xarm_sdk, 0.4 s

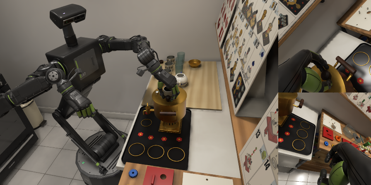R 392 -301 257, 0 0 -100, 100 0 0, 8, tips 17 31 106, 18 64 108, 7 43 74, -10 41 66, -22 39 60. L 646 -16 249, -2 0 -100, -99 -11 2, 27, tips 15 -26 125, 24 -68 125, 6 -68 125, -10 -42 58, -22 -41 53. Base. Camera 1024 -708 827, -51 65 -56, 83 55 -12
right.set_servo_cartesian([391.5, -300.8, 256.6, -179.8, 0.0, 90.2])
right.set_gripper_position(66)
right.move_thumb(17.5, 30.8, 106.2)
right.move_index(17.6, 63.6, 107.8)
right.move_middle(6.6, 43.0, 73.9)
right.move_ring(-10.2, 40.5, 66.1)
right.move_little(-21.7, 38.8, 59.5)
left.set_servo_cartesian([646.4, -16.1, 249.0, 179.0, 0.2, -83.7])
left.set_gripper_position(236)
left.move_thumb(15.1, -26.2, 124.6)
left.move_index(23.6, -67.7, 125.4)
left.move_middle(6.2, -67.9, 125.2)
left.move_ring(-10.4, -41.8, 58.0)
left.move_little(-22.0, -41.1, 52.9)
base.move(0.0, 0.0, 0.0)

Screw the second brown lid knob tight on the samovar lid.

right.set_servo_cartesian([391.7, -301.2, 256.4, -179.8, 0.0, 90.2])
right.set_gripper_position(68)
right.move_thumb(16.8, 30.7, 106.9)
right.move_index(17.6, 63.5, 107.7)
right.move_middle(6.6, 43.0, 74.1)
right.move_ring(-10.2, 40.6, 66.3)
right.move_little(-21.5, 38.8, 59.5)
left.set_servo_cartesian([649.2, -16.9, 250.0, 179.5, 0.6, -56.6])
left.set_gripper_position(53)
left.move_thumb(16.0, -34.2, 123.2)
left.move_index(23.6, -62.9, 125.4)
left.move_middle(6.2, -64.0, 124.7)
left.move_ring(-9.9, -40.3, 64.8)
left.move_little(-21.0, -39.6, 58.3)
